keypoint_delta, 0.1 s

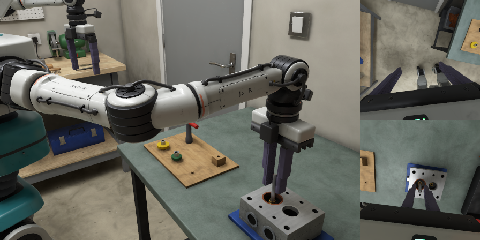R 202 417 554, 0 100 0, 51 0 -86, 27. L -379 281 1135, 0 100 0, 78 0 -62, 128. Camera 535, -1 41 91, 100 3 0

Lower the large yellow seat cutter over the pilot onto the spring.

R498452503497501505502501497 L500500500
